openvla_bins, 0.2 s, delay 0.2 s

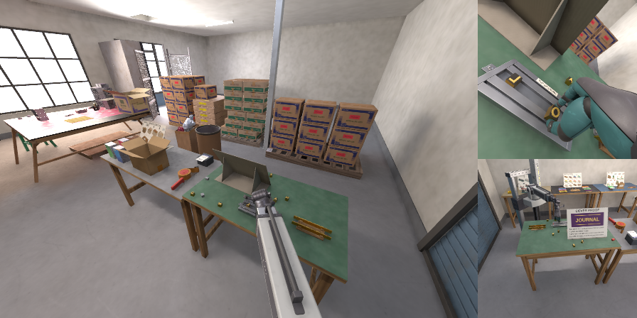R 144 307 936, -2 88 48, 51 -40 76, 5, tips 15 27 122, 16 62 122, 7 33 70, -8 29 64, -17 31 56. Base. Camera 786, 0 -86 -51

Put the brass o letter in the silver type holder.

127 133 129 128 128 128 0 128 128 128 128 128 128 128 128 128 128 128 128 128 128 128 128 128 128
